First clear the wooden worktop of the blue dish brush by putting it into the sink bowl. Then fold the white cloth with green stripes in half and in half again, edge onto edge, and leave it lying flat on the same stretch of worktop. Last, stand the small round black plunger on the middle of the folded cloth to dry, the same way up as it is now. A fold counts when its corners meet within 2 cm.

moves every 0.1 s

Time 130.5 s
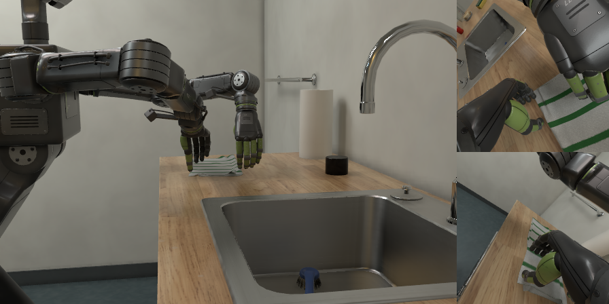C509 R474563588501598521505479598046t515516624i521577626m504577626r487578621l472580609e460497484 L511561589499596529497471596045t515483624i521423625m504423626r488422622l472420609e451512638

hold
hold
hold
R499500500
R499503500 L500503500
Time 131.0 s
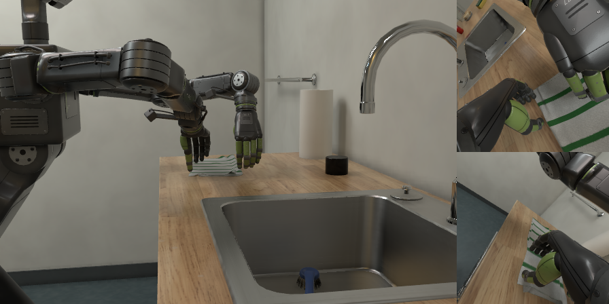C509 R474563588501598521505479598046t515516624i521577626m504577626r487578621l472580609e460497484 L511561590499596529497471596045t515483624i521423625m504423626r488422622l472420609e451512638

R499506500 L501507500
R499508500 L500508500500501500500
R499507500 L499507501
R499504500 L498504501
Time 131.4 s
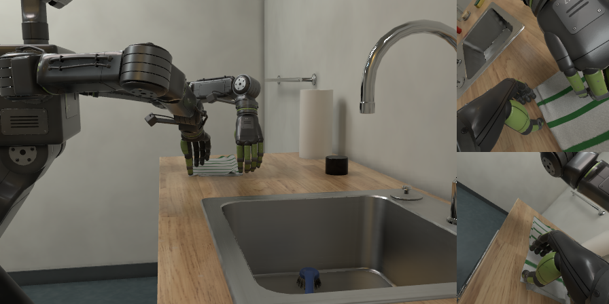C509 R474566588501598521505479598046t515516624i521577626m504577626r487578621l472580609e461498484 L512564589499596529498471596045t515483624i521423625m504423626r488422622l472420609e451514637

L498502501
L499501501
L499502501
R498501501 Li500499500
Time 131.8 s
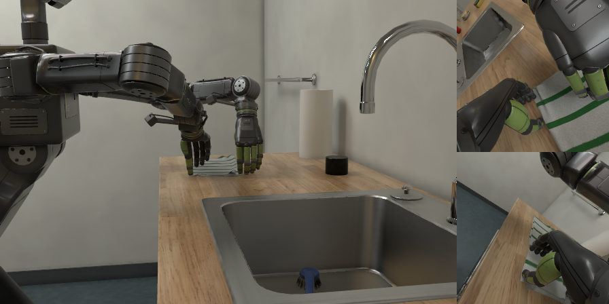C509 R474566588501598520505480598045t515517624i521577626m504577626r487578621l472580609e461499484 L511565589499596529498471596045t515483624i521424625m504423626r488422622l472420609e451514637

Rt500499500 L499501502
hold
Li500498501
R499501501t500499500 Li500497501
R501501500
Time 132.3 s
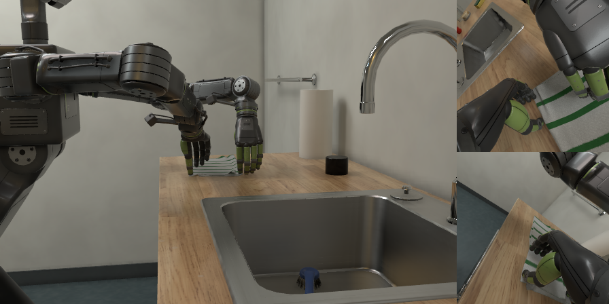C509 R474566588501598520505480598046t515517624i521577626m504577626r487578621l472580609e461499484 L511565589499596529498471596045t515483624i521424625m504423626r488422622l472420609e451514637

R503501500
R504501499t500498501
R503501499 Li500497500
R503501498
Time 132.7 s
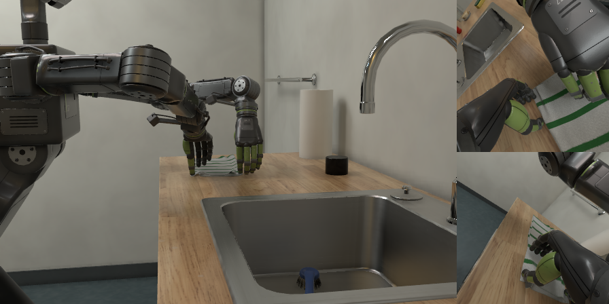C509 R476566588501598520505480598045t516518625i521577626m504577626r487578621l472580609e460499484 L511565589499596529498471596045t515483624i521423625m504423626r488422622l472420609e451514637

R504501498t499497500
L499501501i500497500
hold
Rt499496500
Rt498496500
R499500500500499500500 L499499501500500499500i500496501
